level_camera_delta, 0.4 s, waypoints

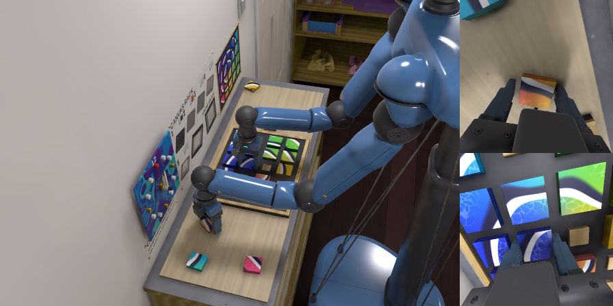R -5 1263 1205, 0 100 0, 96 0 -30, 50. L -139 1275 950, 1 100 0, -61 0 79, 67. Base. Camera 1299, -4 71 71, 100 6 0

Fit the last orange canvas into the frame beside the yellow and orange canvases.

R500500500500500500515 L500500500500500500479 B500500500
